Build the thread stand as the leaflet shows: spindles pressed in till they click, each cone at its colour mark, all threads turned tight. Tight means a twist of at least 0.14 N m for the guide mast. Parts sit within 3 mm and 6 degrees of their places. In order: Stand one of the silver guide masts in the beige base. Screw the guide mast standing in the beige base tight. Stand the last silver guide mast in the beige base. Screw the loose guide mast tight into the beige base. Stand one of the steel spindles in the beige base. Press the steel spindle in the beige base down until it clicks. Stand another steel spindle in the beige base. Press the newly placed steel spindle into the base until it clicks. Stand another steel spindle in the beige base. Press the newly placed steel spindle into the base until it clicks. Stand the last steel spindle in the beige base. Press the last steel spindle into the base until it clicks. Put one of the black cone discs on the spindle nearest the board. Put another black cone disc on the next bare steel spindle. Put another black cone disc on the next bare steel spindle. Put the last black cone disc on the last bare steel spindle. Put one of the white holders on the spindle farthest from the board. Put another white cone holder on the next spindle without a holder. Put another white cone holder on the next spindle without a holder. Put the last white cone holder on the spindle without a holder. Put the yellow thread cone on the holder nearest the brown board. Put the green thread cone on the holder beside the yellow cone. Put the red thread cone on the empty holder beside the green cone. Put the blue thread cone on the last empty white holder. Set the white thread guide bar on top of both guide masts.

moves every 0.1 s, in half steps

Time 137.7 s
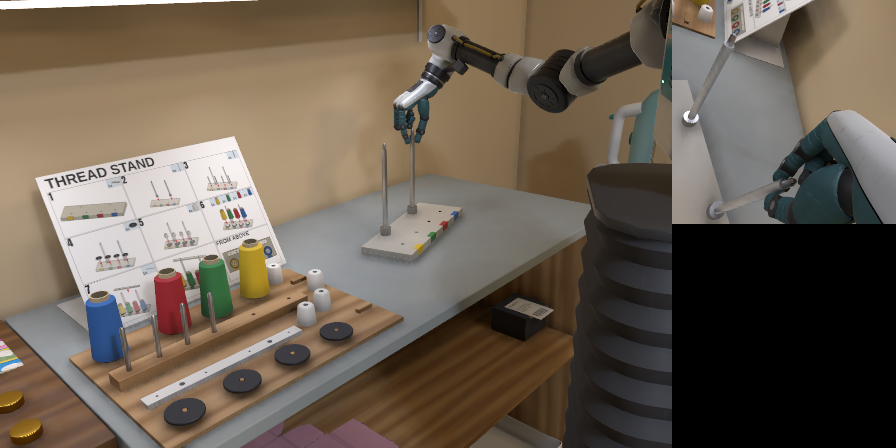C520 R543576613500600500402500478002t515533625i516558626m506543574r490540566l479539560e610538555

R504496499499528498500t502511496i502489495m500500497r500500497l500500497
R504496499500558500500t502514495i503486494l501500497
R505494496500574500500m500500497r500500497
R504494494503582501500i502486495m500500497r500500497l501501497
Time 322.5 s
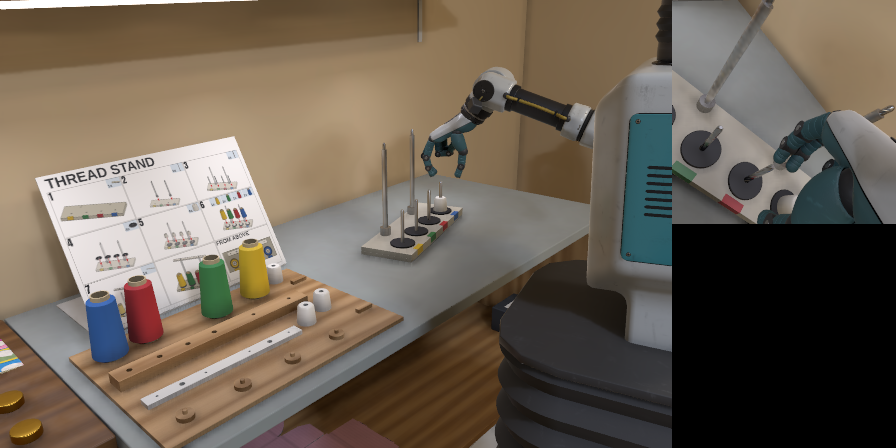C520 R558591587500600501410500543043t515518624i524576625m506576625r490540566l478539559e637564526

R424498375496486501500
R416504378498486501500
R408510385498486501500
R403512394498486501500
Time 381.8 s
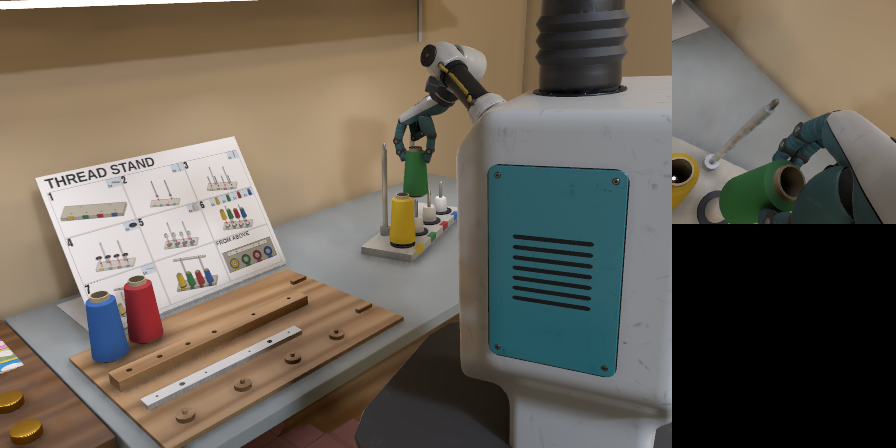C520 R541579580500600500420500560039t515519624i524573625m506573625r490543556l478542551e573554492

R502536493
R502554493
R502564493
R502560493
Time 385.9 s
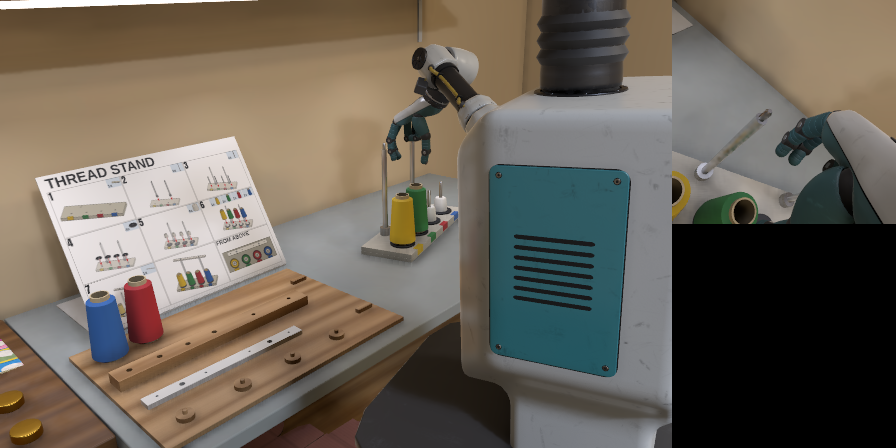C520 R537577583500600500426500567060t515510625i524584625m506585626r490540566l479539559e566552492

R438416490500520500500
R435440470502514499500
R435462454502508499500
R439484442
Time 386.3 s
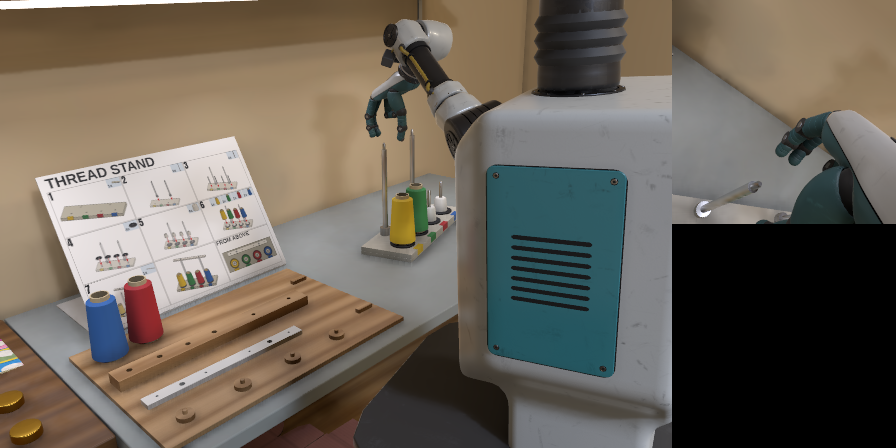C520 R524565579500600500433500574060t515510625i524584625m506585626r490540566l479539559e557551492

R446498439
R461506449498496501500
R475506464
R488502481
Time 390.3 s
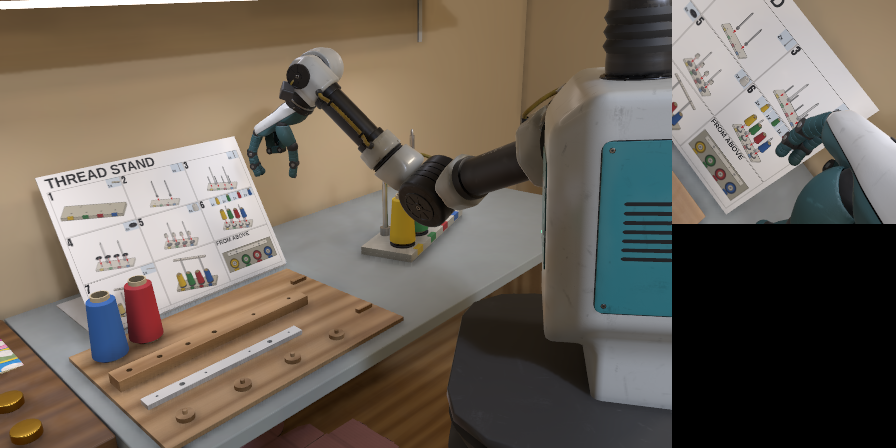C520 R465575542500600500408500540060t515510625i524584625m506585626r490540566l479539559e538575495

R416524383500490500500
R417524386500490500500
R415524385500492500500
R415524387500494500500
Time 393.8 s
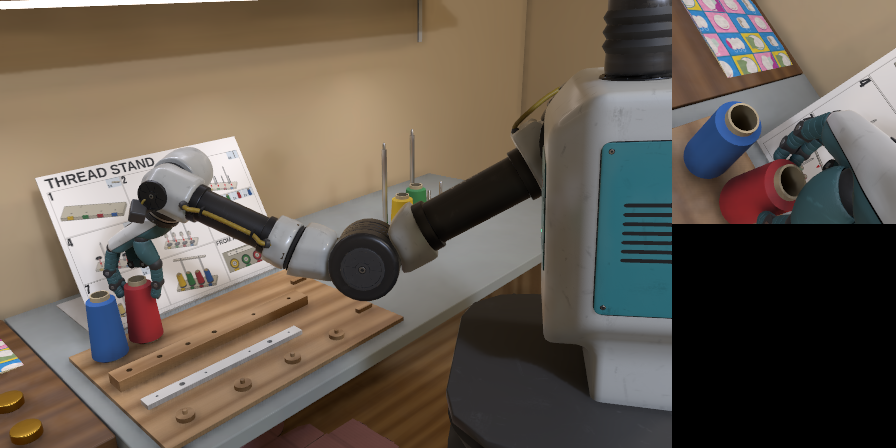C520 R414604476500600500404500529044t515517625i524577626m506577626r490540566l479539559e508580442

Rt500504500i500495500m500494500
Rt500504500i500495500m500494500
Rt500499500i500498500m500499500
Rt500507499i499497500m500497499
Rt501514498i499495499m500494498r500500497l500501498
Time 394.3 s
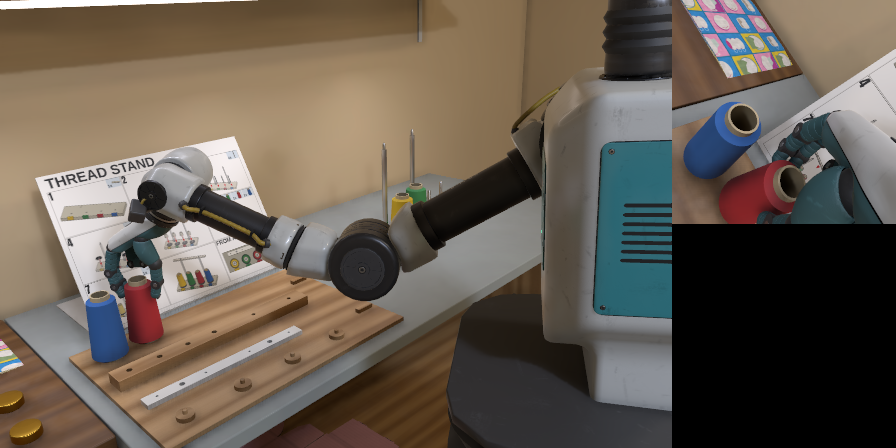C520 R414604476500600500404500529041t515517625i524574626m506573626r490540566l479539559e508580442

Rt501519496i499492498m500492497l501500497
Rm500492497r500500497l501500497
Rt501519496i499490498m500490497r500500497l501500497
Rt501518496
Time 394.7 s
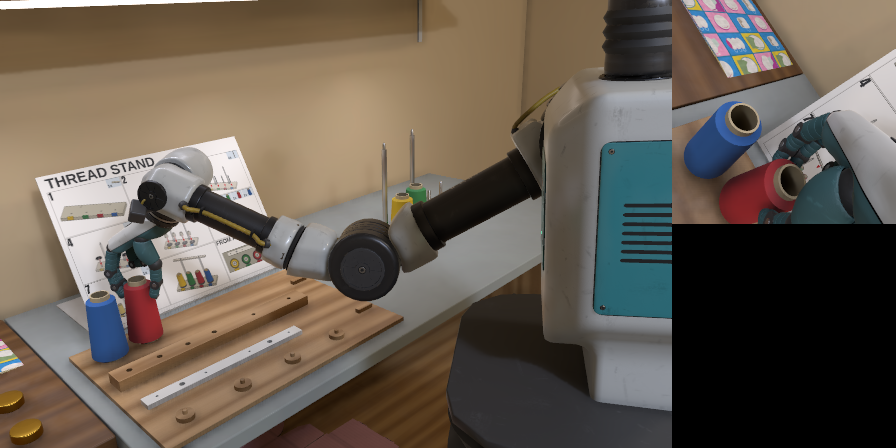C520 R414604476500600500404500529039t515520624i524573625m506573625r491540562l480539556e508580442

Rr500500497l500500498
Rr500500497l500500498
R502490499500502500500
R503480503500504500500
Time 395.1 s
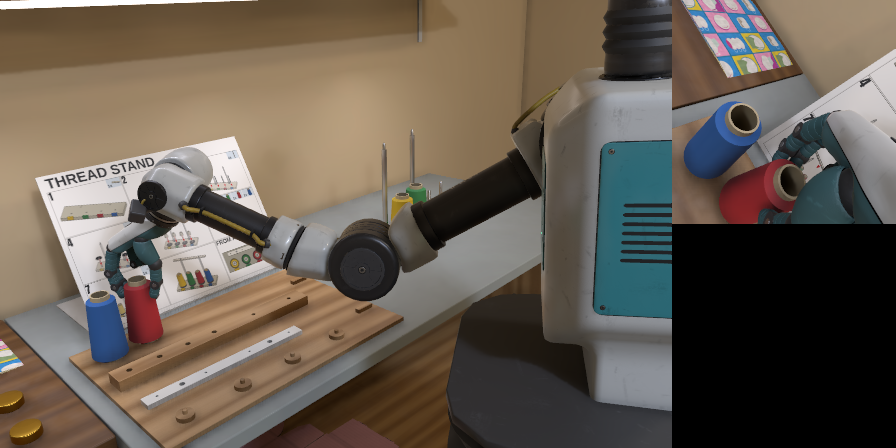C520 R414604476500600500404500529039t515519624i524573625m506573625r491540559l479539553e508580442

R512468515500510500500r499501498l500501499
R529460536500520500500
R548456563500528500500
R567456583500534500500r500501499l500501499
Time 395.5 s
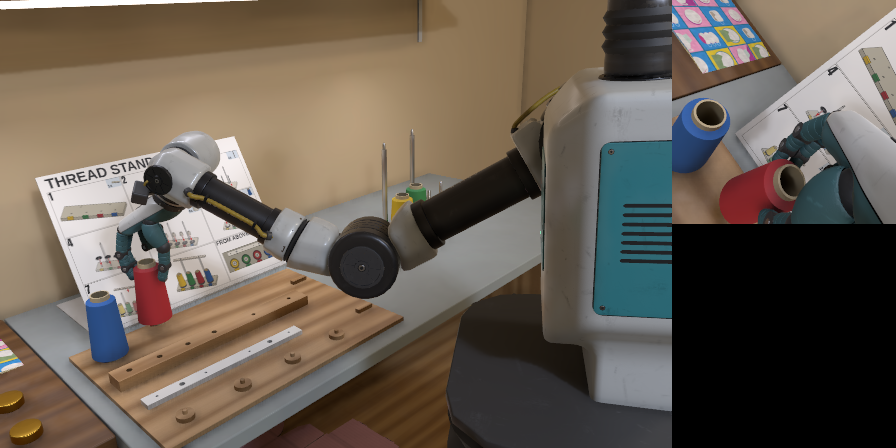C520 R419598483500600500408500540039t515519624i524573625m506573625r490541557l479540552e508581445

R580454600500536500500
R586458606500538500500
R584462607500538500500r500502499l500501499
R587466608501540497500
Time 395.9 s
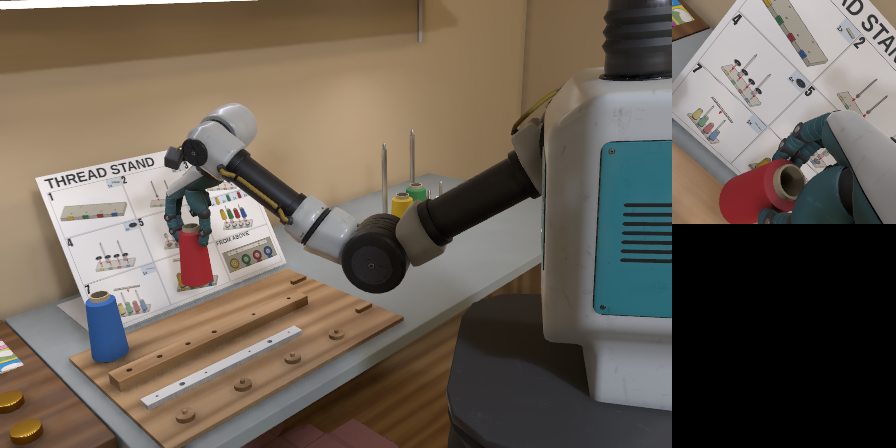C520 R434590503499600500421500562039t515519624i524573625m506573625r490542556l478541551e514584456

R585470609501540497500
R586470610502542499500
R584472611500542500500
R582472612500544500500
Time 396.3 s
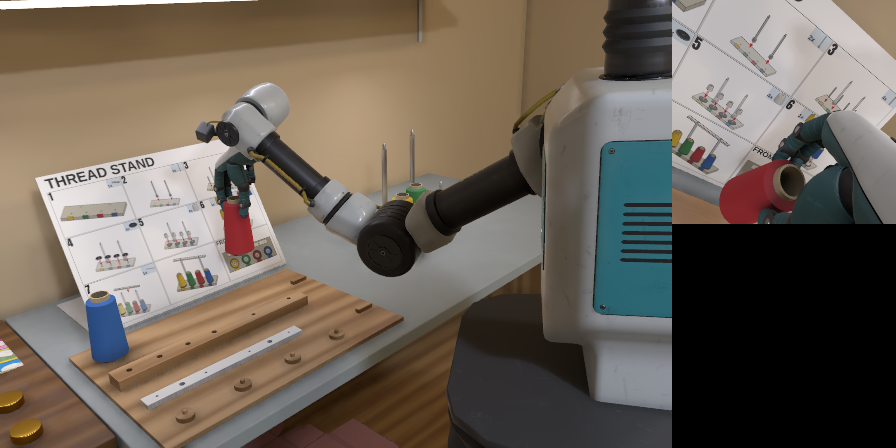C520 R451586526500600500442500581039t515519624i524573625m506573625r490543556l478542550e520583471

R580472613500544500500
R581472614502544499500
R580474613502544499500
R580474613502544499500
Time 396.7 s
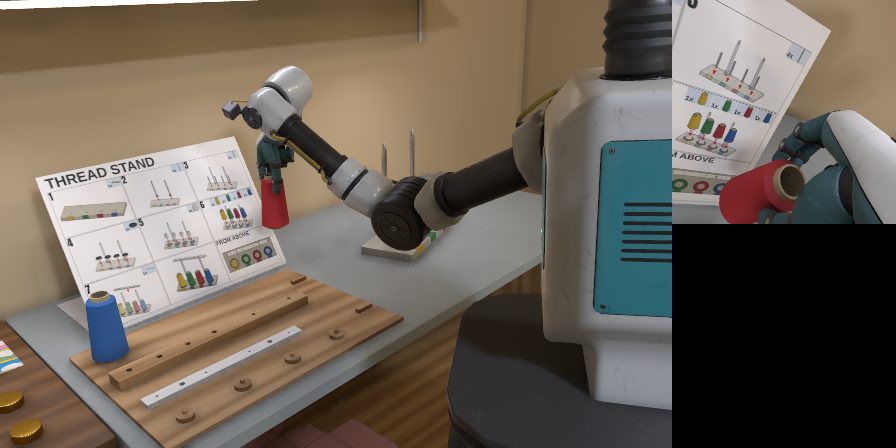C520 R467581549500600500468500595039t515519624i524573625m506573625r490543556l478542550e527578485

R583472609500544500500
R589470607500544500500
R594470603502544499500
R600470596502544499500
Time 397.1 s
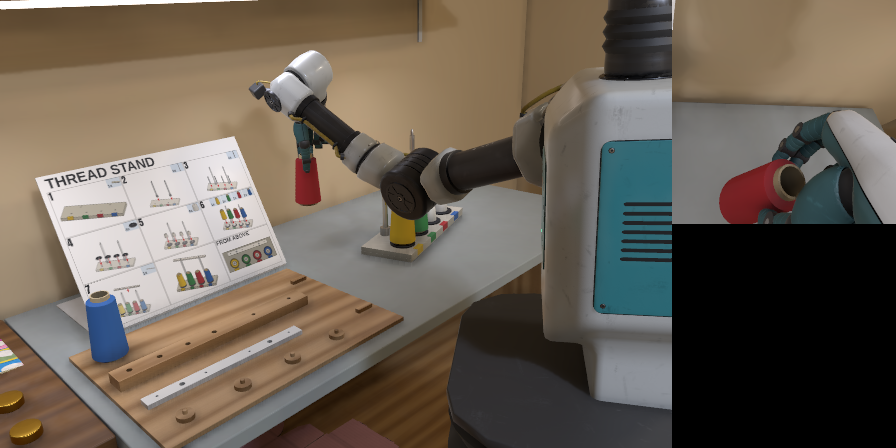C520 R483577571500600499498501600039t515519624i524573625m506573625r490543556l478542550e532568495

R607470587502544499500
R615470580502544499500
R619472569502542499500
R626474558502542499500
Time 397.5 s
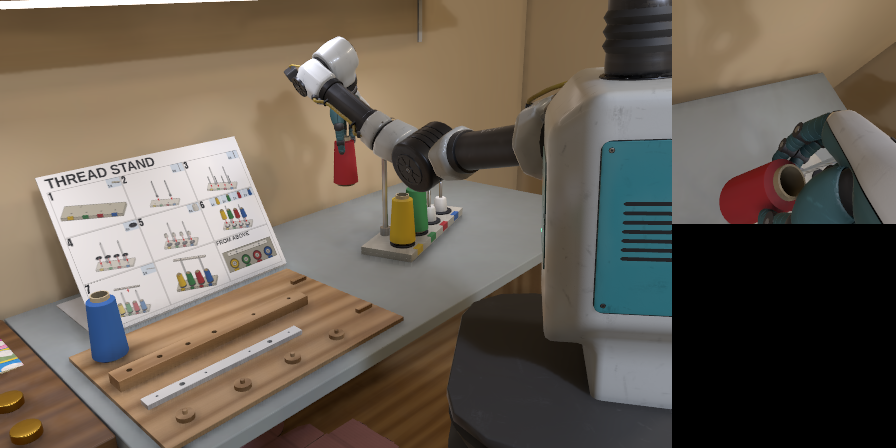C520 R505572588500600500527500596039t515519624i524573625m506573625r490543556l478542550e538559503

R631480545500542500500
R639486536500542500500
R638496524500540500500
R634504512501540497500
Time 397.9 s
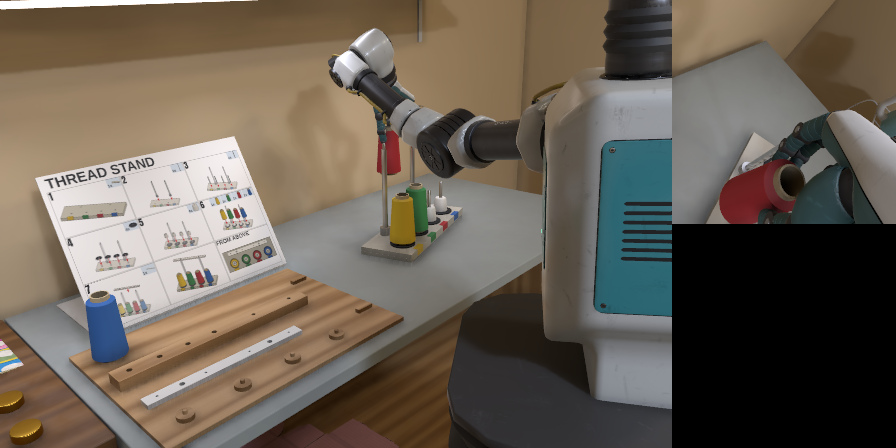C520 R531570596499600500553501585039t515519624i524573625m506573625r490543556l478542550e551556509

R615516504501536497500
R591528497500530500500
R560532494500522500500
R534528493500516500500
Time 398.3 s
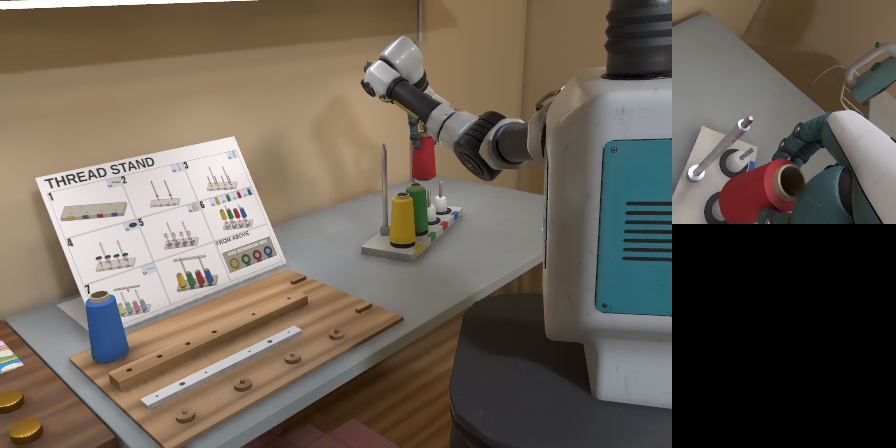C520 R550575597500600500570500572039t515519624i524573625m506573625r490543556l478542550e566559512

R515520494
R504508494500504500500
hold
R502496495
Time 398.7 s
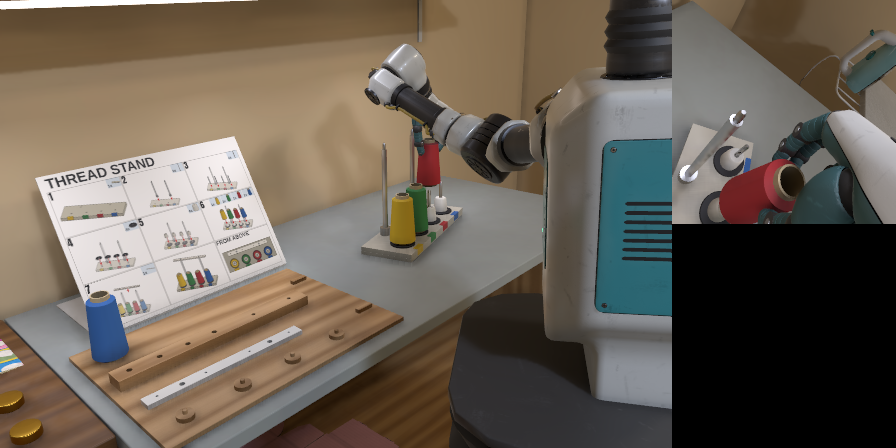C520 R551578597500600500573500569039t515519624i524573625m506573625r490543556l478542550e568560512

hold
hold
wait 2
R502494493
hold
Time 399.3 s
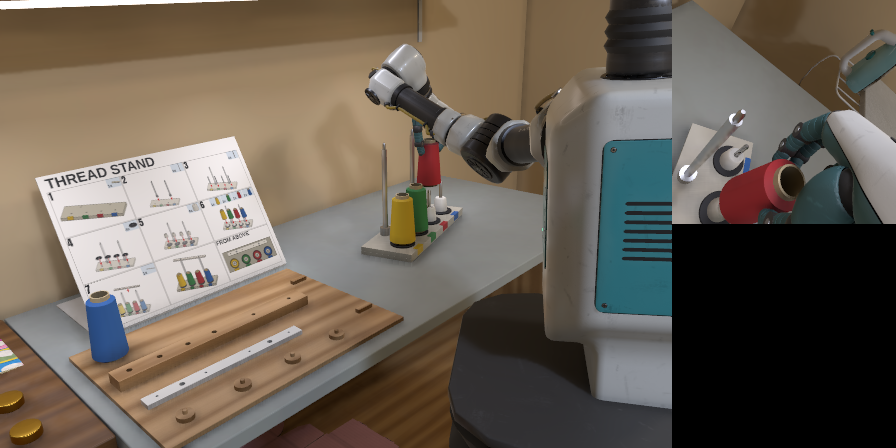C520 R551578597500600500573500569039t515519624i524573625m506573625r490543556l478542550e569560512

R502496493
hold
hold
hold
R502510495
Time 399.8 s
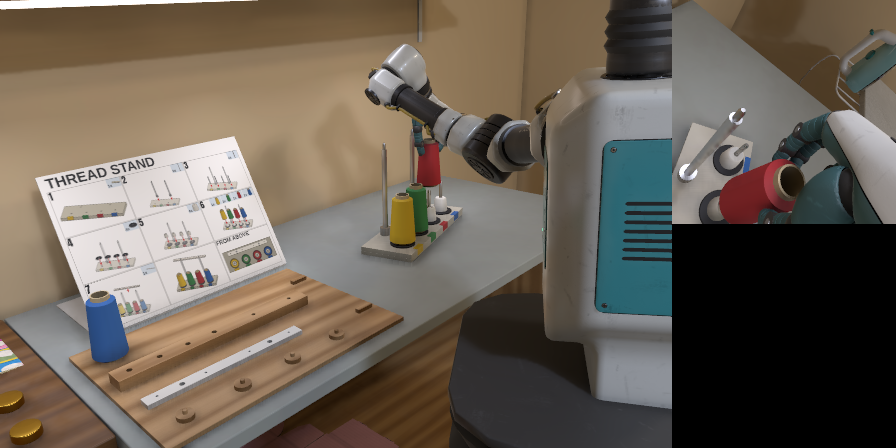C520 R551578597500600500573500569039t515519624i524573625m506573625r490543556l478542550e569560512

R502526495
R503548497
R503560497
R502564495
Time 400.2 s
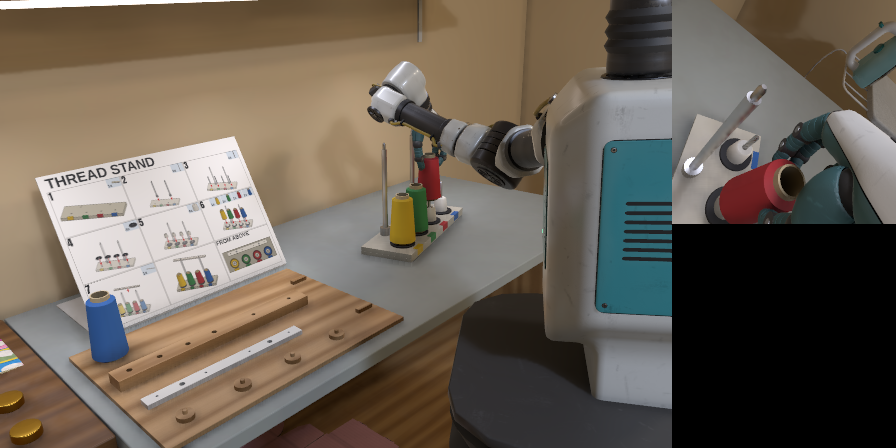C520 R552589597500600500573500569039t515519624i524573625m506573625r490543556l478542550e573563512

R502556495
R502544495
R502534495
R502522495
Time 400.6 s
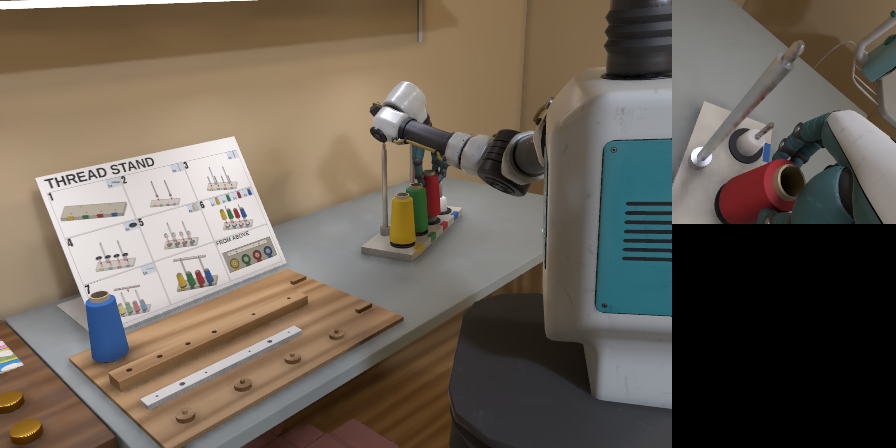C520 R552598597500600500573500569039t515519624i524573625m506573625r490543556l478542550e575567511

R502514495
R502506495
Rt500514498i500493499m500493499
Rt500505500i500498500m500498500
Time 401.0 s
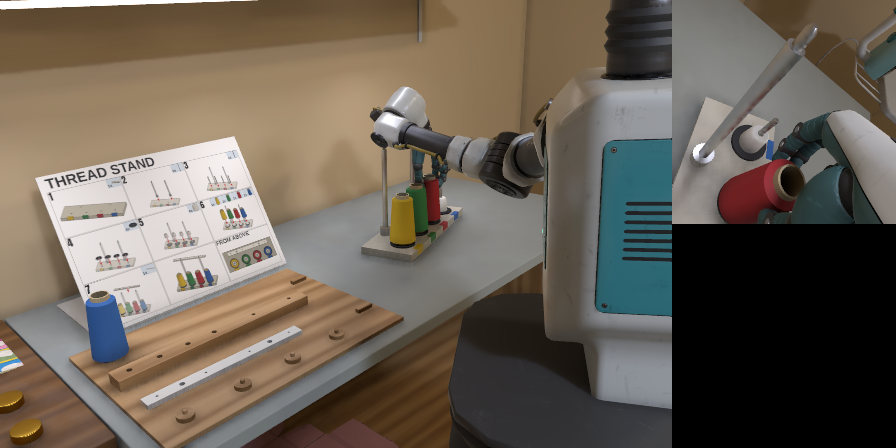C520 R552600597500600500573500569039t515519624i524573625m506573625r490543556l478542550e576568510

Rt500499500i500501500m500501500
Rt500497500i499503500m500503500
Rt500495500i500505500m500505500
Rt500493500i500507500m500508500r500498504l500498503
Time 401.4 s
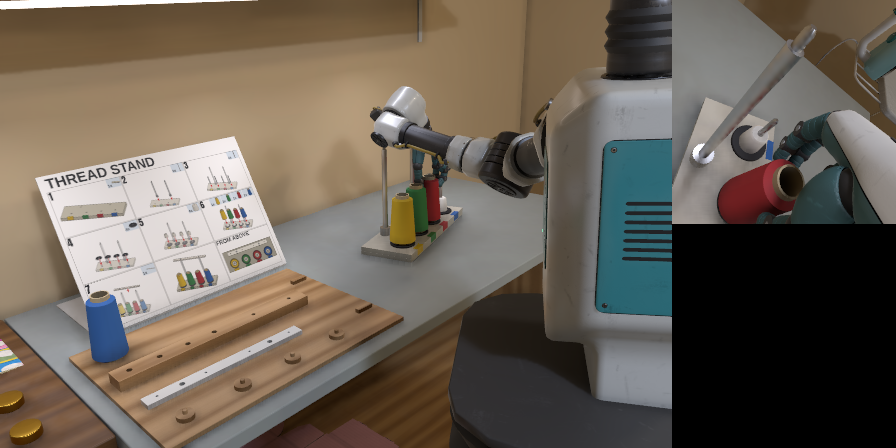C520 R552600597500600500573500569048t515515625i524578626m506577626r490543556l478542550e576568510

Rt500496500i500505500m500505500r500499504l500499503
Rr500498507l501498506
Rl501499503
Rr500500504
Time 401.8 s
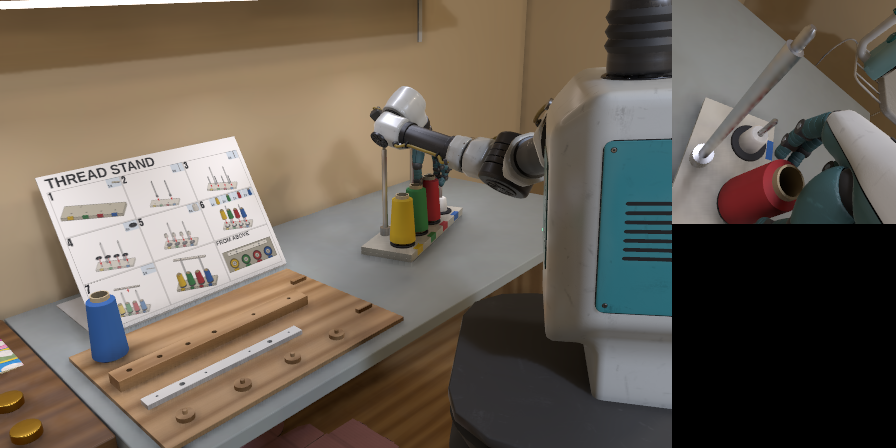C520 R552600597500600500573500569055t515512625i524581626m506581626r490540563l479539556e576568510

Rt500501500r500500502l500500502
Rr500500502
hold
Rr500500501l500500502
R501488497
R501472497
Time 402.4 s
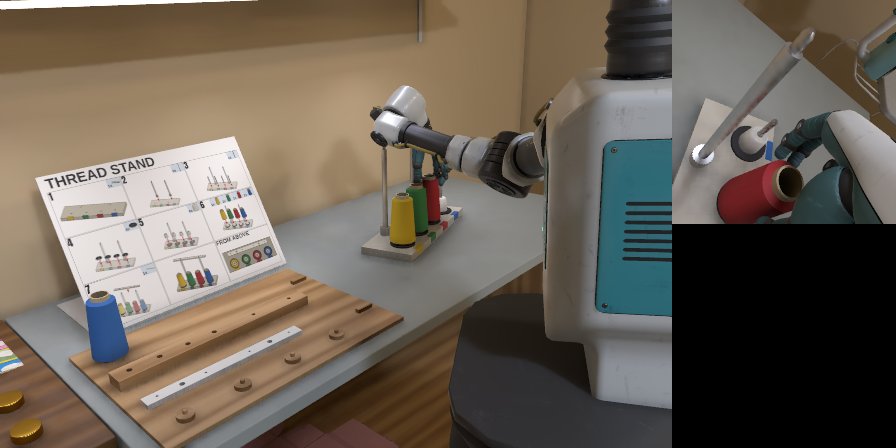C520 R552599597500600500573500569054t515512625i524581626m506581626r490541566l478539559e575568510

R502456495t500497500i500503500m500503500
R502444495
R500434494500496500500
R493420494500492500500
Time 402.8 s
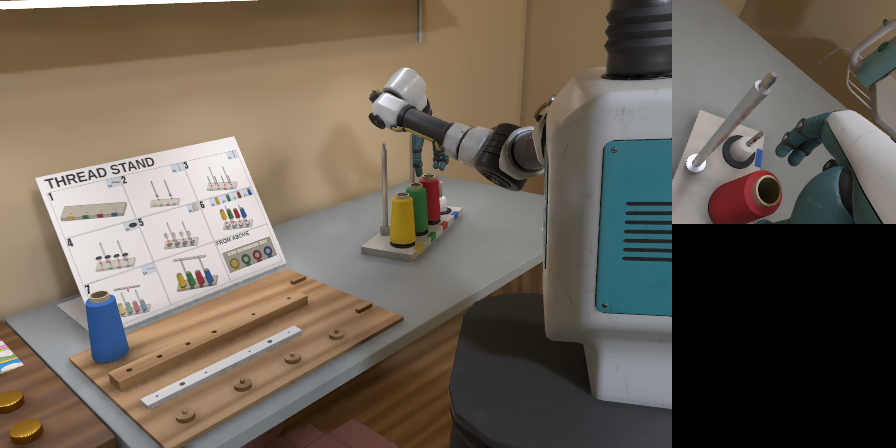C520 R551588597500600500572500570059t515510625i524584626m506584626r490541566l478539559e574564511

R481406490500484500500
R464394484500476500500
R439394476500466500500
R415404469500460500500
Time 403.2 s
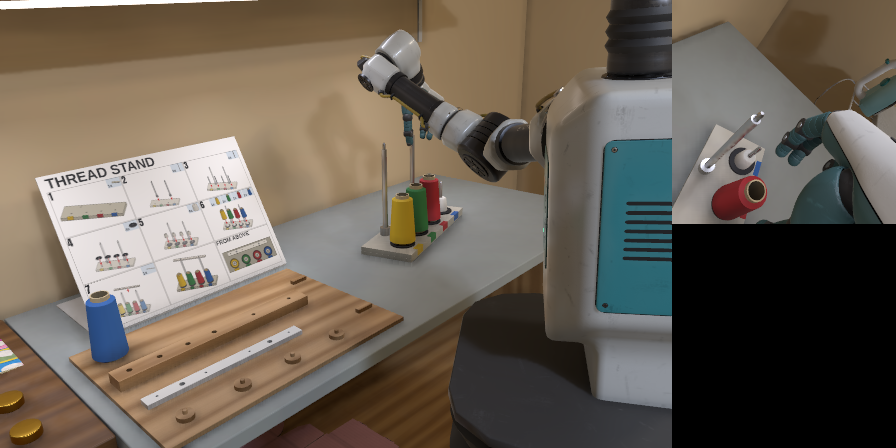C520 R543569594500600500558500581059t515510625i524584626m506584626r490541566l478539559e567560512

R397426461500456500500
R382446451500454500500
R377466443500454500500
R375482433500454500500
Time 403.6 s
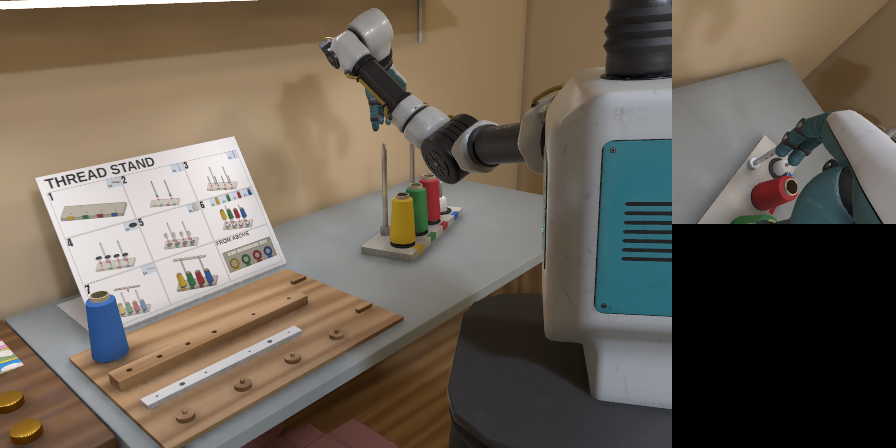C520 R522560586500600500534500594059t515510625i524584626m506584626r490541566l478539559e550559509

R379498427500456500500
R382510422500456500500
R388518417500456500500
R391522412501456502500
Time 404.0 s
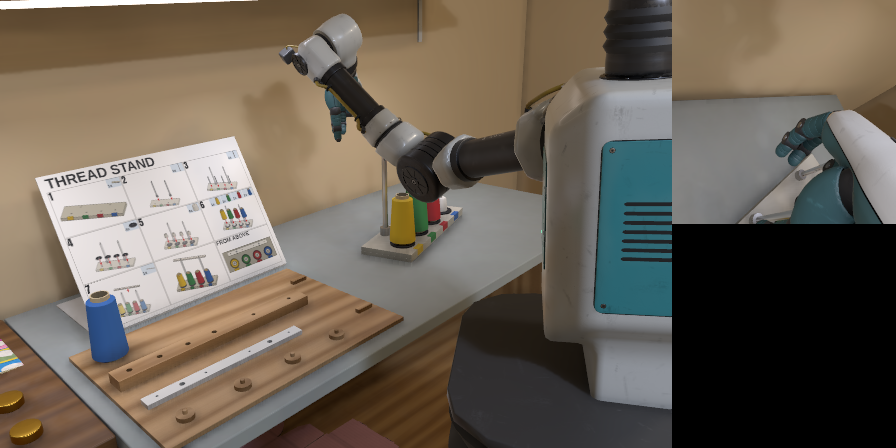C520 R496562569501600500501500600059t515510625i524584626m506584626r490541566l478539559e539565501

R395526408499456503500
R400528404498458501500
R407530399500456500500
R407528394500456500500
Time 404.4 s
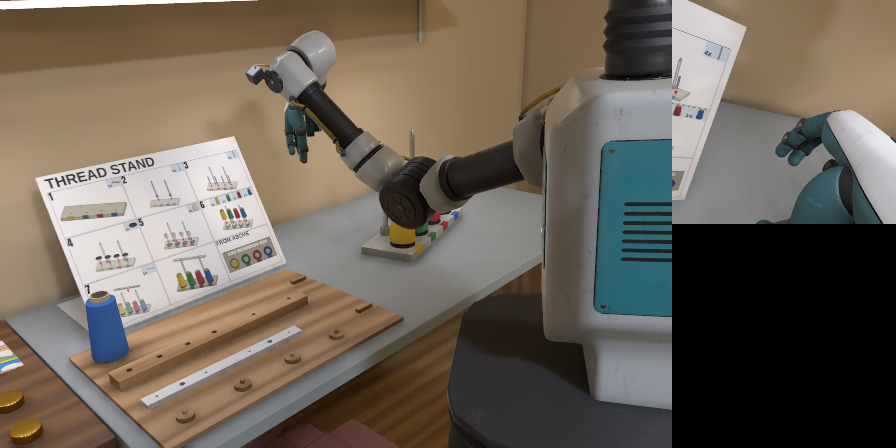C520 R479568553501600500475500597059t515510625i524584626m506584626r490541566l478539559e531573491

R411526393500456500500
R412524390498456501500
R413524388499454503500
R415522387499454503500
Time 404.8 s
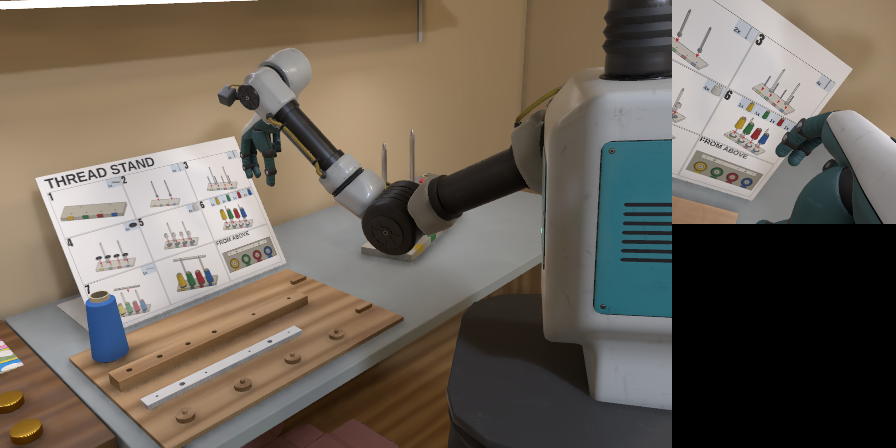C520 R459574529500600500444500583059t515510625i524584626m506584626r490541566l478539559e522579478

R417520386500456500500
R417518386500458500500
R415518385500458500500
R413518386498458501500
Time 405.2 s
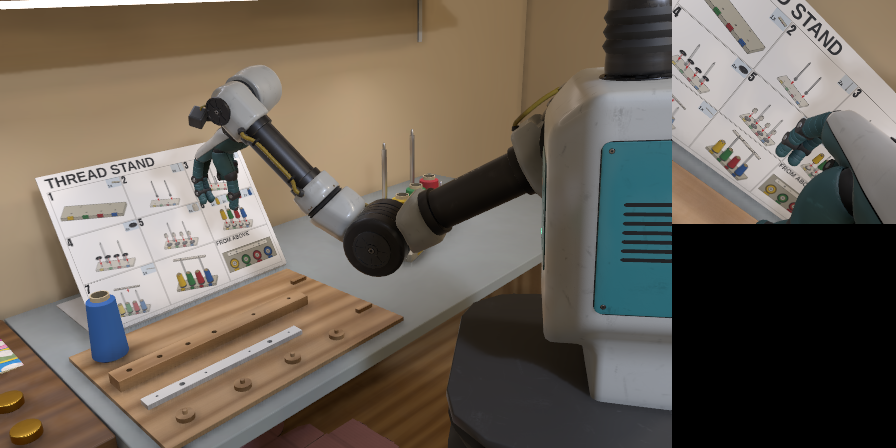C520 R444578510500600500425500566059t515510625i524584626m506584626r490541566l478539559e514581463

R413516388498460501500
R413516388499462503500
R414518390501464502500
R412522390501464502500
